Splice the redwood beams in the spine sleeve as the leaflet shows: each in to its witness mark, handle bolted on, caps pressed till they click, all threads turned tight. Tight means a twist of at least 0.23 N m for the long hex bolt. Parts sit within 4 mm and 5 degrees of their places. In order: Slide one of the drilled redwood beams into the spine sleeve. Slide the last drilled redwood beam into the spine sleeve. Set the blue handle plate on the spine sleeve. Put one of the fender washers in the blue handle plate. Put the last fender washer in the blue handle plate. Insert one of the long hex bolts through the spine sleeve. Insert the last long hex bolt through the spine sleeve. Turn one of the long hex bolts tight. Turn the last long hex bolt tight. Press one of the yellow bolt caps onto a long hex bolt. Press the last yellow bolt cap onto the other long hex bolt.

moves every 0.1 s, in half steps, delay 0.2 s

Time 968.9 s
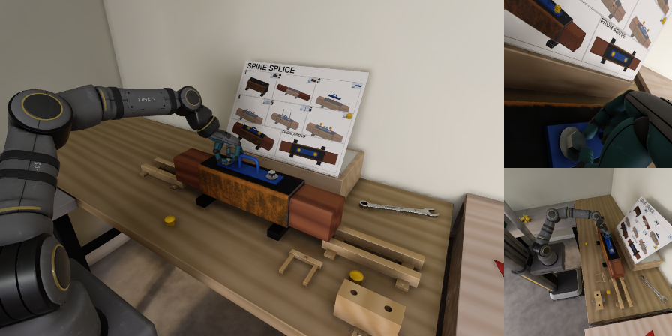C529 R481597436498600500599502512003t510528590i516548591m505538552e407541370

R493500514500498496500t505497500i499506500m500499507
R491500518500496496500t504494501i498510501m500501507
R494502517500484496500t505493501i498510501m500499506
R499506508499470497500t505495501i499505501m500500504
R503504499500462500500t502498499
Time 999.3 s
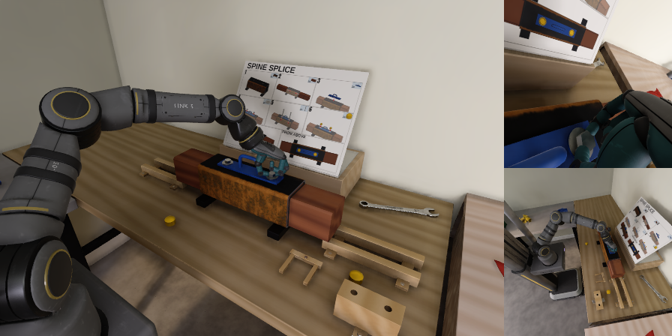C529 R511598416500600500600500497006t514526590i515551591m506538553e420540371

R504494501499372502500t500497500i500502500e586412402
R504494501500356500500t499496500i499503499
R504494501503350499500t499496500i499503500
R503492503505348498500
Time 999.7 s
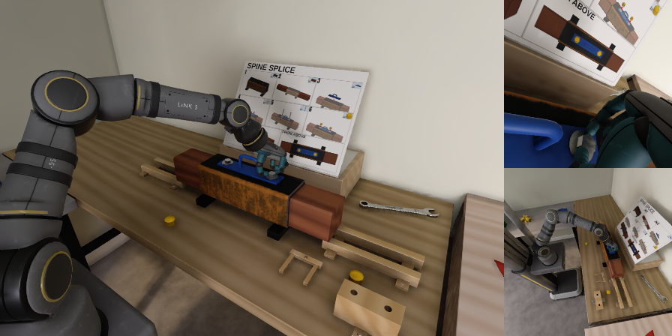C529 R511598417498600499591502541009t514524590i515553591m506537553e427530362

R502494501507348498500t501500500i500502500m500500503
R500498500506348500500m500500505
R500500500506352502500i500501500m500501506
R499500504505358504500m500500505
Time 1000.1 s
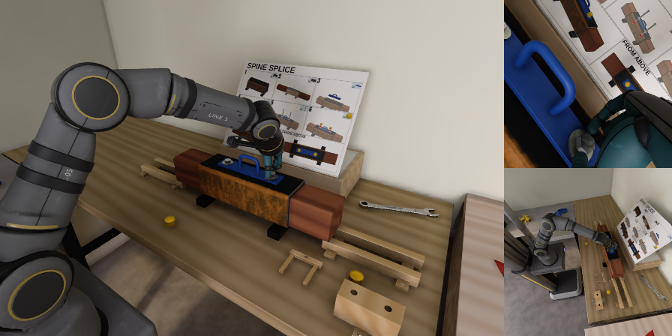C529 R511597417500600497532503595014t513520590i514556591m506537553e445526350

R499502502503382503500m499500504
R498502499501422503500t500501500
hold
Rm500500501
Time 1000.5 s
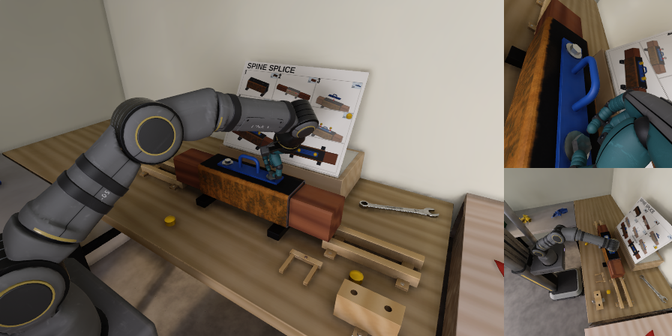C529 R511597418501600500456501590014t514521590i514557591m506537560e462541352

hold
hold
Rt500502500i500498500m500500501
R503502499500504500500t500505500i500495500
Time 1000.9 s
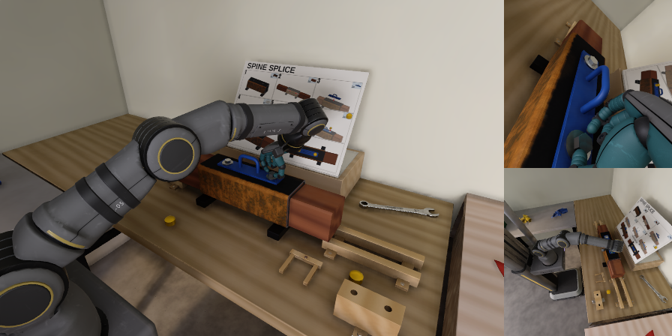C529 R511597418500600500441500581013t514521590i514557591m505537562e466547353

R503504499502506501500
R501504498502510501500t500499500i501495500
R500502500500516500500t500500499i500500499
R501500498500530500500t500502499i500498499m500500499e474464497
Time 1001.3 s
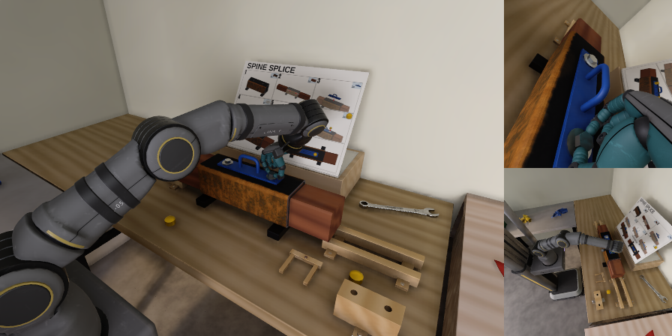C529 R511598418500600500443500582008t514524591i515553591m505537562e466546353

R501498498500546500500t501506498i501496498m500500497
R501496498500576500500t501507498i501495498
R501496498500606500500t501507498i501494498m500500497
R501494498500628500500t502508497m500500497
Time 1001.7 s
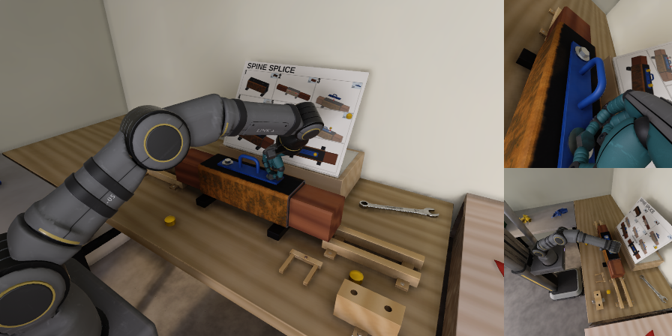C529 R512598418500600500458500591007t514525590i515551590m505537560e462541352

R501494498500640500500
R500492500500642500500i501495498m500500497
R500492500500644500500
R499492502501644498500t501508497m500500498e381506567
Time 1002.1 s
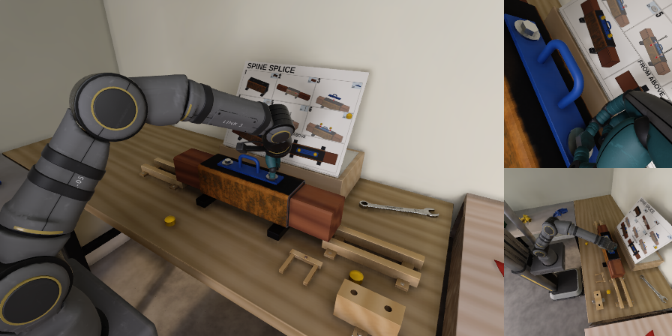C529 R512598417499600499525501597006t514525590i515550591m505537557e449528349

R497492501501642498500i501494497m500500498e375540594
R497494503500640496500e383572608
R497496501498634493500
R497498501498604493500m500501498
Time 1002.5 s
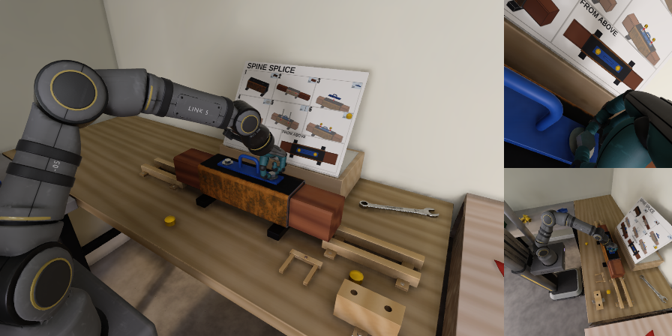C529 R512598417496600500586503550005t513526590i516550591m505537555e432527357

R499498502498564493500
R499498502
hold
hold
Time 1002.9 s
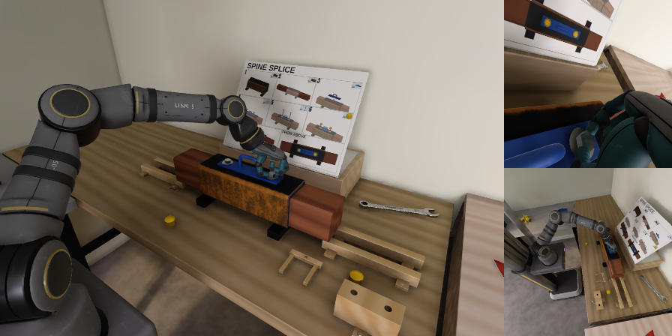C529 R511598416499600501600501499006t513526590i516550591m505538553e421539370

hold
R500498504500496500500t502505498i501496498
R500494504500482500500t500501500i500499500
R500490504500456500500t500499500i500501500
R502488505499418502500t500498500i500501500
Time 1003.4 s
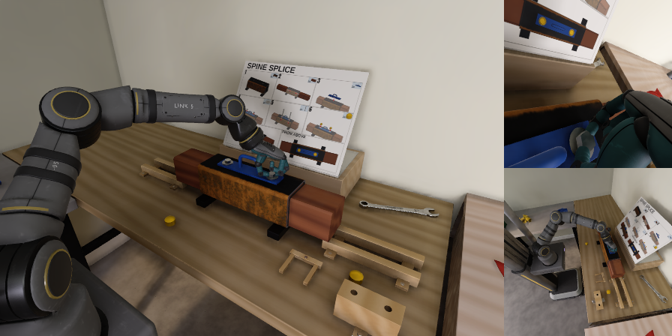C529 R511598416500600500600500497006t513526590i516551591m505538552e420540371

R503490503499384502500t500498500i500502499
R503494503500362500500t500497500i500502499
R503494503503352499500t499496501i499504500e617446398
R503494503503350497500t499496500
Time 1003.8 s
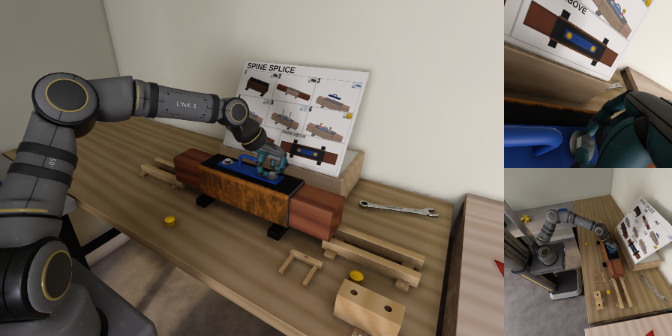C529 R511597417498600500595502532009t513524591i516552591m505538552e425531364

R502494501505348498500t500498499m500500501
R502496501507346498500t501501499i500502500m500499504
R500498500506348500500i500501500m500498506
R499500502506356502500m500499506
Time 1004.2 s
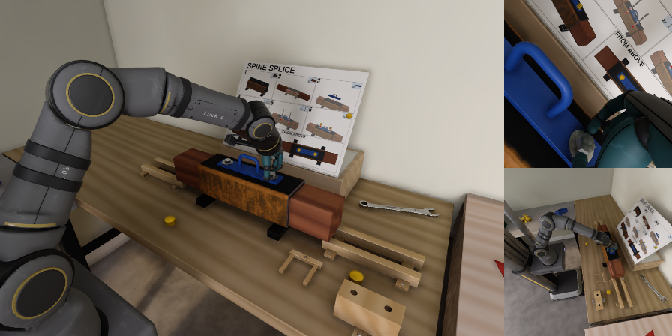C529 R512598417499600497542503591015t512519591i515556591m505538552e443526350

R499502504503366503500t501501500m500500505
R500502500503402503500m500501504
R499504497501442503500
Rm500500501
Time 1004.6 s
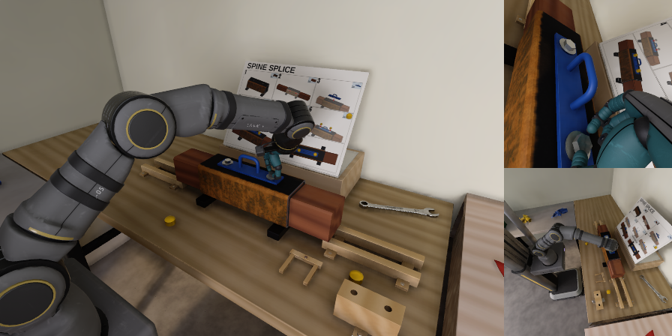C529 R511597418501600500463501593013t513521590i515557591m505536559e460538351

Rm500500501
hold
hold
R502500501500502500500t501504500i500496500
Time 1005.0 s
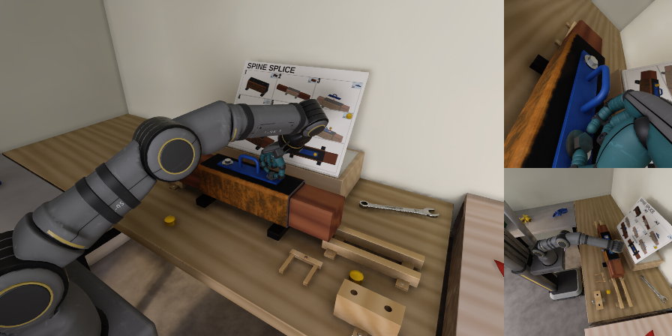C529 R511598418500600500441500581013t514521590i515557591m505537562e466547353

R502500501500504500500t501505500
R503502499500508500500i500496500
R501500498500512500500t500499500i500499500
R499500497500522500500t500501499i500499499
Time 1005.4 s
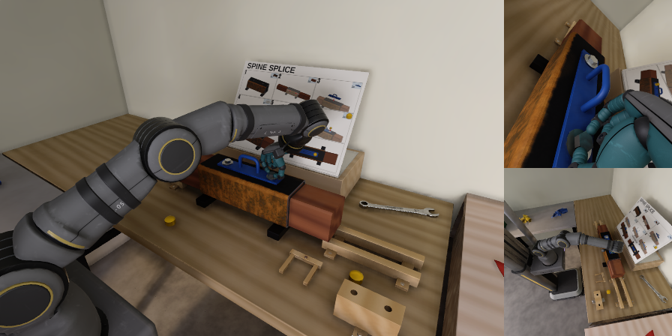C529 R511598418500600500442500581009t515524591i515554591m505537562e466547353

R501498498500536500500t500504498i501496498m500500497
R501498498500558500500t500507497i501494497
R501498498500590500500t501505498i501496498e432420483
R501496498500616500500t501506498i501495499m500500497
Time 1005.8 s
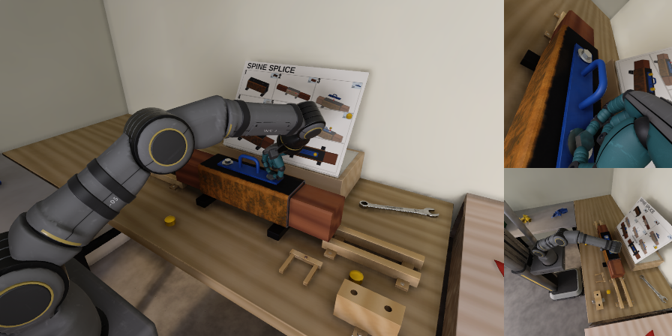C529 R512598418500600500454500589007t514525590i515552590m505537561e464542352

R501494498500634500500
R500492500500640500500t501507497i500495498m500500497
R500492500498644499500m500500497
R499492502500644500500t502508497i501494497
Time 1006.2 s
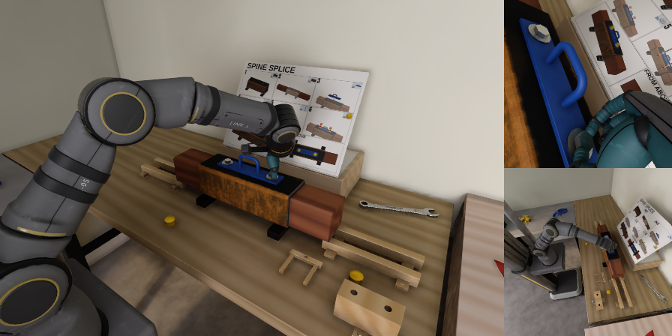C529 R512598417499600499514501599006t514525590i516551591m505537557e452530349

R499492502501644498500m500500498e380518577
R499492502501642496500m500500498e379552600
R499494502500638494500
R497496501498624493500
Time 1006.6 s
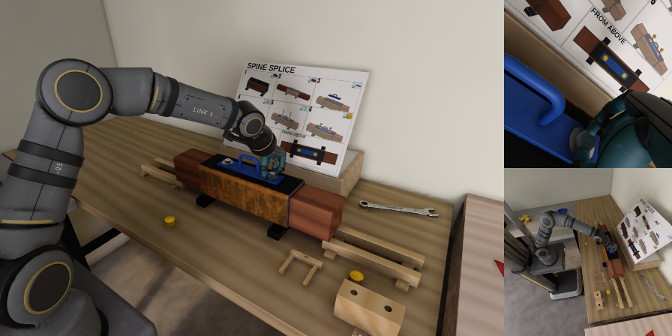C529 R512598417497600499580503560006t514526590i515551590m505537554e435526354

R499496504498588493500
R499498504
R500498504500520496500
hold
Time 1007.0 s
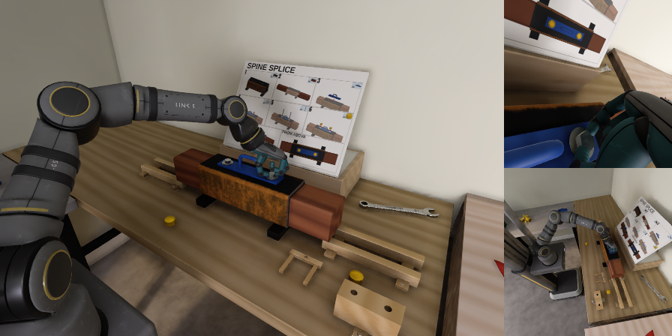C529 R511598416499600500600501501006t514526590i515551591m505537553e422538369

hold
hold
Rm500501499
R500496504500490500500t501504499i500497499
R500492504500474500500t500499500i500500501m500499500
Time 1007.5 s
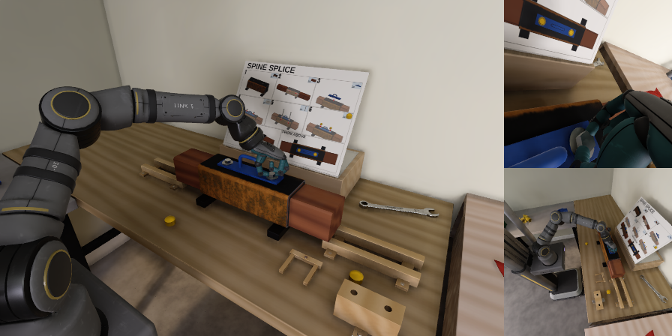C529 R511598416500600500600500496006t514526590i515551591m505537553e421540371

R502488505499440502500i500501500m500499501
R502488505499402502500t500498500i500502499
R505492504499374502500t500498500i500502499
R503494503500358500500t500496501i500503500
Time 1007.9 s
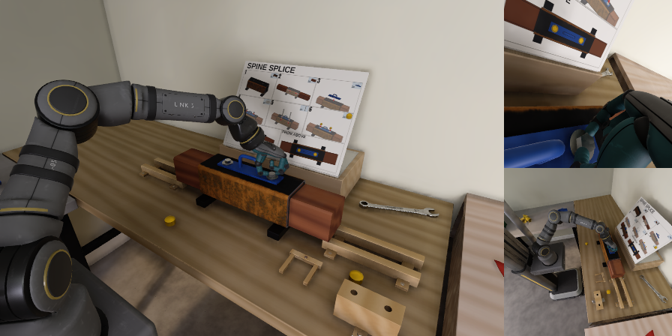C529 R511597417499600500599501514007t513524590i515552592m505537553e421537369

R504494501503352499500t500496500
R504492501505348498500i500502500e615494432
R502494501507346498500t500499499i500502500m500500501
R500498500506346500500t500501500i499502500m500500505
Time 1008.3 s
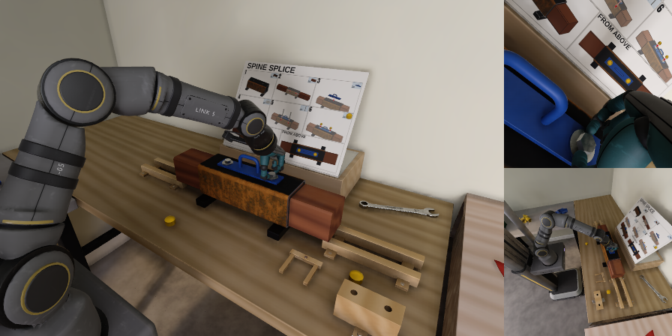C529 R512598417498600498562503579013t513520591i515555591m505537553e437525353

R499500502506350500500
R499500504506358502500t501501500m500500505
R499502504503378503500m500500505
R500502500501418503500
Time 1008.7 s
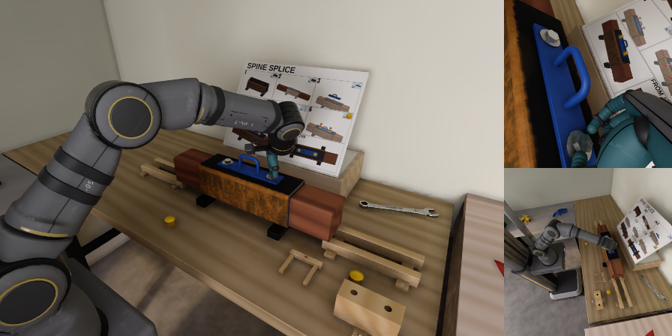C529 R511597418501600499483501599014t513521591i514557591m505536558e454531349

hold
hold
hold
hold
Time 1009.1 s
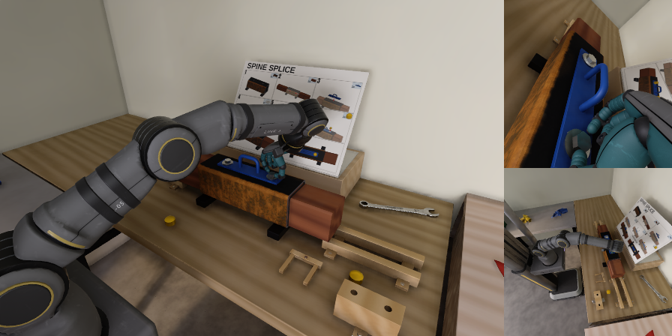C529 R511598418500600500442500581013t514521590i514557591m505536562e466546353

Rt500501500i500499500
R500500500500502500500t500505500i500496500
R498502499500506500500
R498502499500510500500i500495500
R498502499502514501500t500499500i500499500
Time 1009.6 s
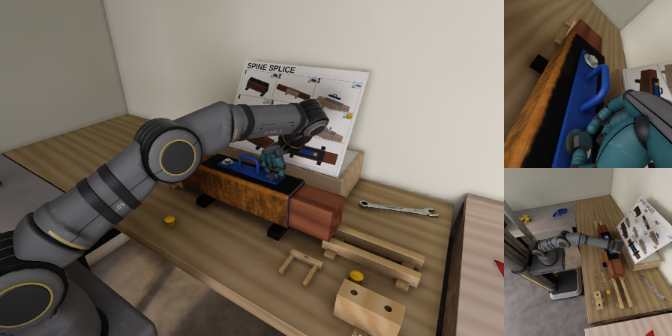C529 R511598418500600500442500581010t514523590i514555591m505536562e466547353

R501500498500526500500t500501499i500499499m500500499
R501500498500542500500t501504498i501497498m500500497
R503498499500570500500t501507497i501495497
R501496498500600500500m500500497
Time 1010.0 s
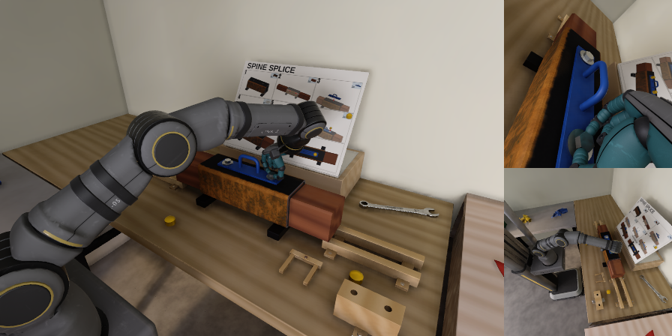C529 R511598418500600500450500587009t514523590i515553591m505536562e464544352

R501494498500624500500t502507497i501494498m500500497
R501492498498638499500e397424491
R500492500498642499500m500500497e392446509
R499492502500644500500e387470533
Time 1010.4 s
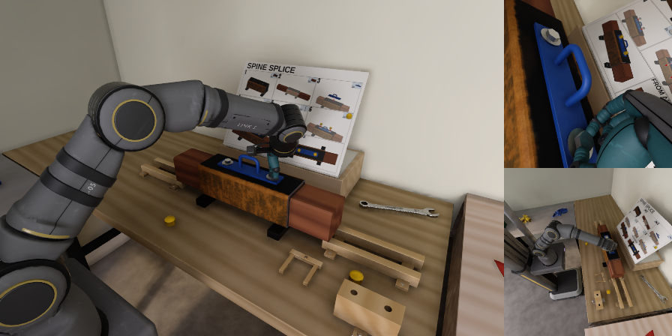C529 R512598417499600499502501600006t514525590i515551590m505536558e455532349

R497492501501644498500t501507497m500500497
R497492503501644496500
R497492503500640496500
R497494501500636494500
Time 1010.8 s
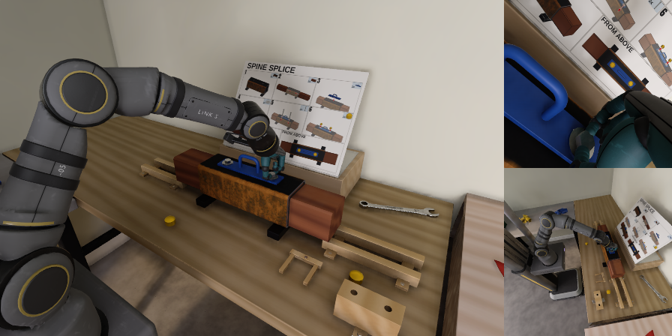C529 R512598417497600499572503569006t514526590i515551590m505536555e438525352

R499496502498612493500m500501499
R499496504498572493500
hold
hold
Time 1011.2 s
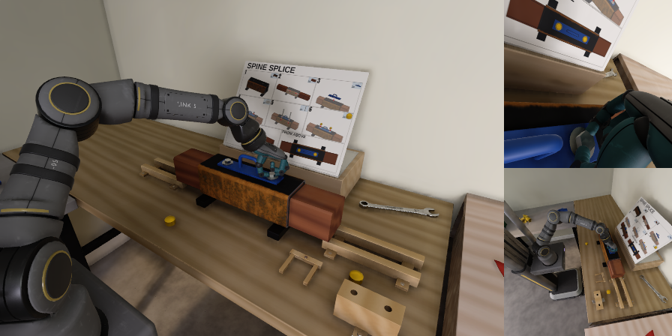C529 R511598416498600500600502506006t513526590i515551591m505537553e423535367

hold
hold
R500496504500498500500t502505498i501496498
R500494504500484500500t501502499i500498499
R500490504500464500500t500499500i500501500
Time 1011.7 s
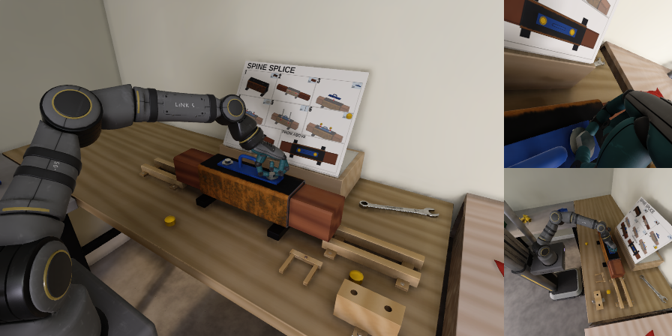C529 R511598416499600500600501496006t513526590i515551591m505537553e421539371

R502488505500426500500t500498500i500501500
R504488506500390500500t500497500i500502499
R505494504500366500500t500497500i500502499e594420396
R503494503502354501500t500497501i500503500
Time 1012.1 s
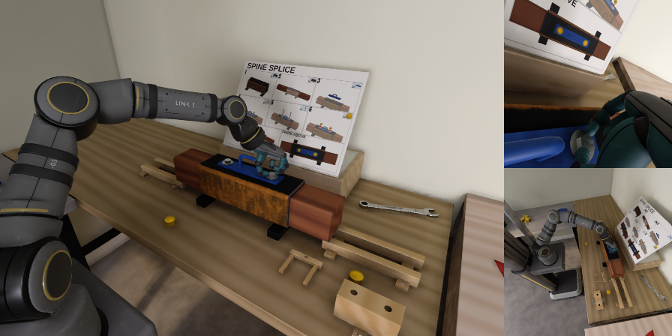C529 R511597417499600500598501520008t513524590i515552591m505537553e423535367

R504494501503350499500t499497500
R504492501505348498500
R502494501507346498500t500500499i500502500m500500501
R500498500508348501500t501501500i499502500m500499505e608566497
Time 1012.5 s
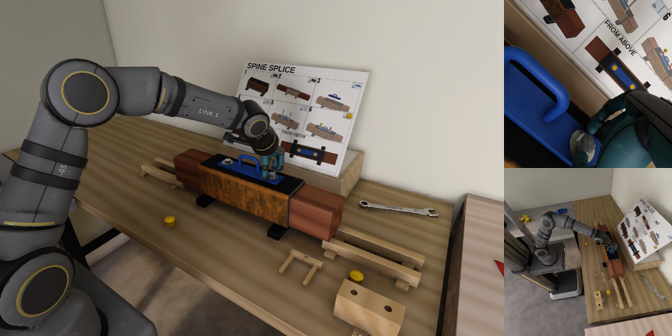C529 R512598417499600497546503589014t513520590i515555591m505537553e443525350

R499500502506354502500m500500505
R499502504505362504500m500500505
R497502503503392503500t501500500m500500505
R499504497501434503500
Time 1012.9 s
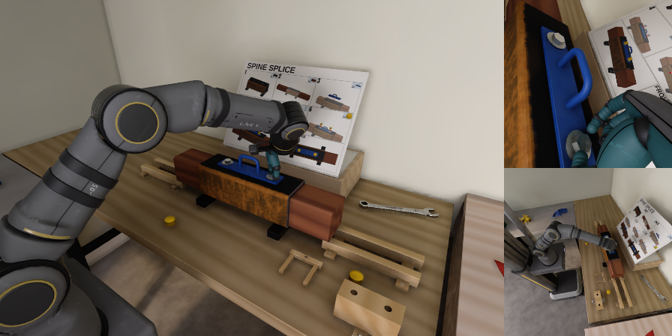C529 R512597418501600499476501597014t513521590i515557591m505537557e456533349

hold
R499500497
hold
Rm500500501
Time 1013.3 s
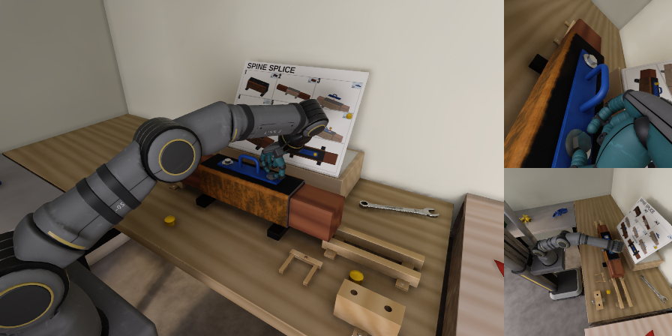C529 R511598418500600500441500581013t514521590i514557591m505537561e466547353

hold
Rt500503500i500497500
R501502498500504500500t500505500i500496500
R501502498500506500500
R501502498500512500500t500499500i500496500
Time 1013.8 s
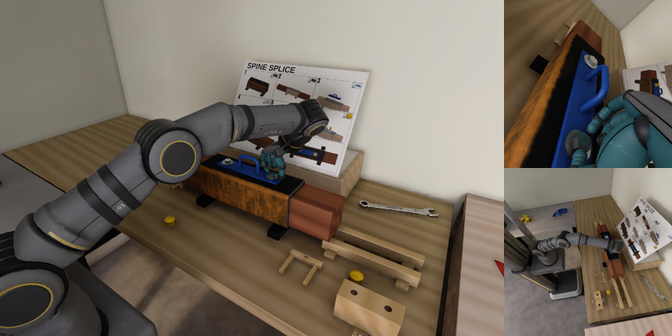C529 R511598418500600500441500581012t514522590i514556591m505537562e466548353

R498500499500518500500t500499500i500499500
R498500499500532500500t501502499i501498499m500500498
R501498498500552500500t501506498i501496498m500500497
R501498496500584500500t501507497i501495497
